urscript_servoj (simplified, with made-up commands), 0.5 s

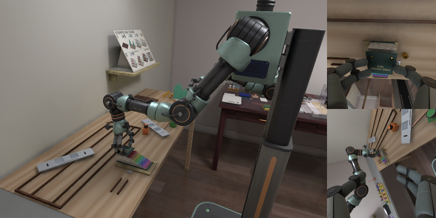R joints -30 13 139 60 -72 130, 331 -74 251, 35 79 -50, -30 -41 -86, 67, tips 0 -43 142, 12 41 143, -12 41 143. L joints 25 9 66 6 -108 92, 486 311 65, -27 1 -96, 9 -100 -4, 47, tips 0 33 131, 12 -35 132, -12 -28 130. Torso joints 833. Base. Camera -8 975 615, 40 -83 -39, -89 -45 5
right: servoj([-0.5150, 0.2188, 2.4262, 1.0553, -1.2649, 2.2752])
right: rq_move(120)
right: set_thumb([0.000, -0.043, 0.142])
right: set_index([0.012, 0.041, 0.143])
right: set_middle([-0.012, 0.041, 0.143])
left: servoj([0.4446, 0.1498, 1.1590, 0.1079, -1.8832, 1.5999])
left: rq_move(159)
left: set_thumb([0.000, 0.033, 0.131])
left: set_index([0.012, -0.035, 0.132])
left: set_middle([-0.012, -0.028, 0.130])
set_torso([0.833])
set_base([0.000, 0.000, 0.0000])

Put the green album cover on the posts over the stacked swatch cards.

right: set_thumb([0.000, -0.043, 0.141])
left: servoj([0.4439, 0.1486, 1.1494, 0.1065, -1.8725, 1.5995])
left: rq_move(188)
left: set_thumb([0.000, 0.029, 0.129])
left: set_index([0.012, -0.028, 0.130])
left: set_middle([-0.012, -0.029, 0.130])
set_base([0.000, 0.000, 0.0001])
